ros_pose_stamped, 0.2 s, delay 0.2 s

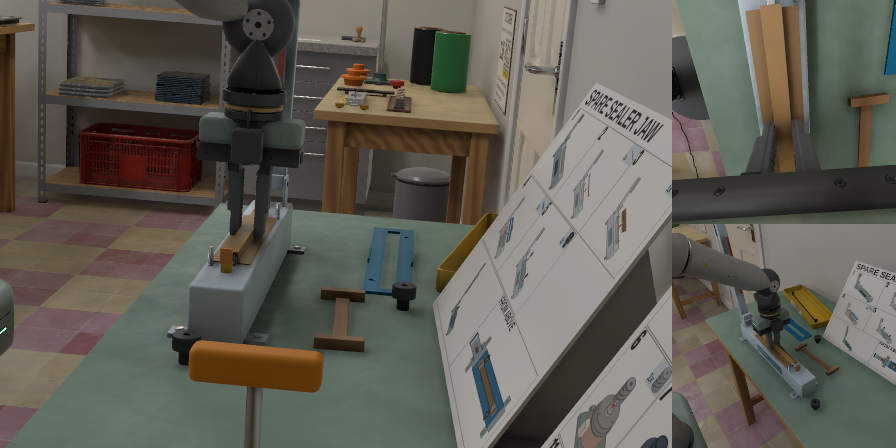R 456 42 78, 0 0 -100, 100 0 0, 15. Base. Camera 624 -1091 360, -6 97 -23, 99 8 7
pose: {position: {x: 0.4559, y: 0.0419, z: 0.0779}, orientation: {x: -0.709, y: -0.705, z: -0.001, w: 0.001}}
gripper: {position: 0.0155}
base: {forward: 0.0000, left: 0.0000, turn_left: 0.000}

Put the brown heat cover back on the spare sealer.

pose: {position: {x: 0.4559, y: 0.0419, z: 0.0749}, orientation: {x: -0.709, y: -0.705, z: -0.001, w: 0.001}}
gripper: {position: 0.0325}
base: {forward: -0.0001, left: 0.0000, turn_left: 0.000}
